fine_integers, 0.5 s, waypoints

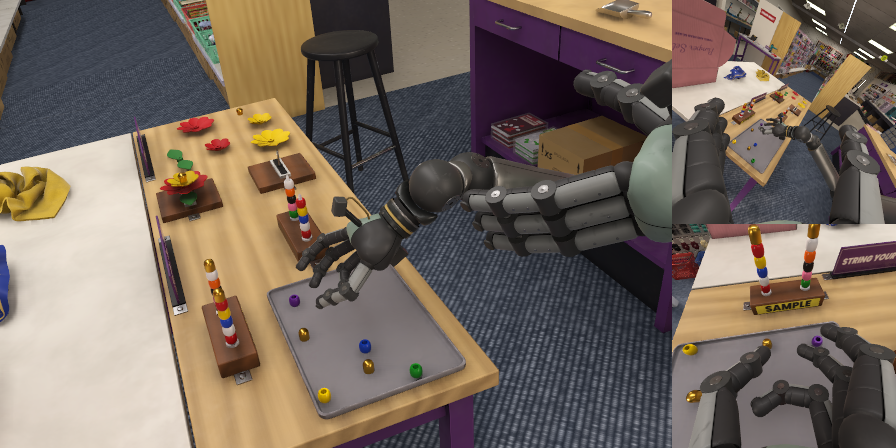R 732 -134 67, 78 24 -58, 31 -95 3, 30, tips 0 -25 145, 23 49 147, 0 23 147, -23 -22 98. L 475 173 433, 70 -70 -15, -60 -69 41, 126, tips 0 76 145, 23 -74 147, 0 -74 147, -23 -74 147. Base. Camera 571 630 668, 14 -84 -53, -99 -8 -12
73224,-13417,6705,-26598,-4459,-13706,2997,0,-2484,14502,2303,4926,14676,0,2283,14658,-2303,-2179,9766,47491,17283,43301,19095,-3535,13746,12610,0,7575,14485,2303,-7409,14653,0,-7409,14653,-2303,-7409,14652,0,0,0

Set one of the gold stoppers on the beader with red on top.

74538,-9740,5148,-26598,-4316,-13911,3028,0,-2477,14510,2303,4930,14669,0,2297,14714,-2303,-2175,9755,47531,17321,43276,19092,-3548,13753,12610,0,7575,14485,2303,-7410,14652,0,-7410,14652,-2303,-7410,14652,12,26,0
